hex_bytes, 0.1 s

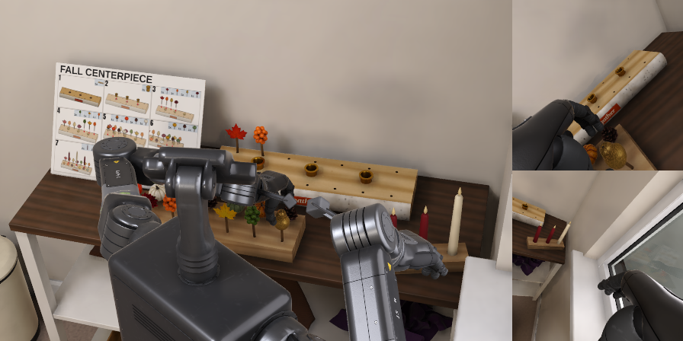R 161 987 907, 0 100 0, 72 0 69, 96, tips 15 -12 123, 21 106 124, 4 106 125, -13 107 122, -28 104 102. L -22 1301 1443, 8 98 17, -45 19 -87, 52, tips 15 -13 124, 24 -80 126, 7 -81 125, -10 -40 66, -21 -39 59. Base. Camera 1446, -4 63 77, 100 6 0

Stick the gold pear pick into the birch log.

8008008008008008000008008008008008008008008008008008008008008008007FE8058778008008007EE7FF7DA80080082E8007FF827800800800800800800800800800800
